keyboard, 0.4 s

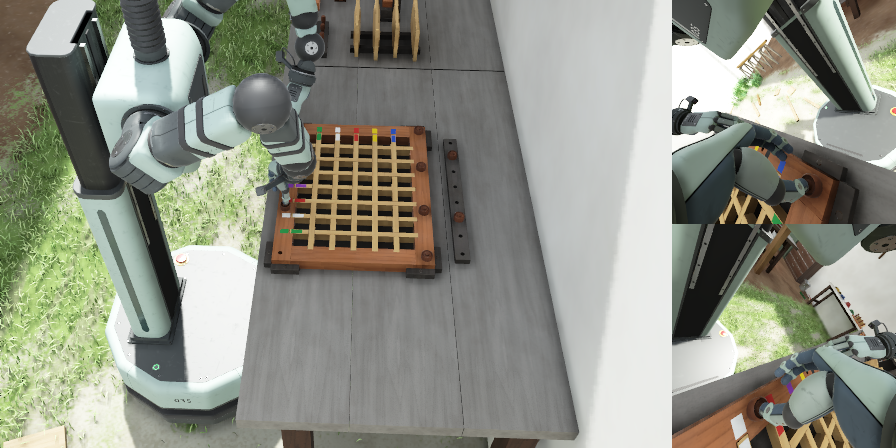R -115 1107 1045, 1 100 -2, -40 2 92, 34, tips 12 15 105, 20 62 106, 5 62 105, -8 34 55. L -107 1107 1268, 2 100 3, 46 -3 89, 34, tips 12 -15 104, 20 -61 105, 5 -61 105, -9 -34 56. Base. Camera 1160, 1 76 65, 100 -1 0

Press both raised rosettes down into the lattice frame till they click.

R> d6 r11 s11 x6 L> d7 r11 w11 x6 thumb 0 -2 0
